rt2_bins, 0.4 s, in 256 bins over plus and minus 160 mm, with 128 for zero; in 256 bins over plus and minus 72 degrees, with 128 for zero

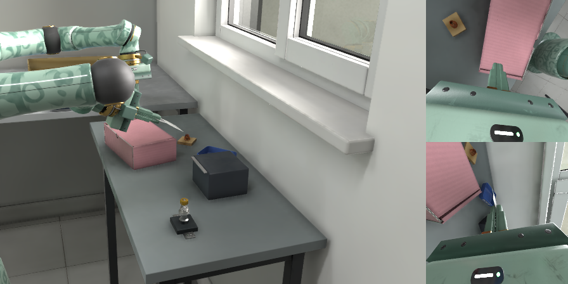R 586 3 911, 90 12 -41, 41 6 91, 0. L 575 205 890, 5 -23 -97, -98 -22 0, 0. Base. Camera 286 -1178 1345, 34 86 -38, 93 -36 4

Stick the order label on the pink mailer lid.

0 101 197 126 128 128 133 255 129 127 125 130 128 127 255 128 128 128
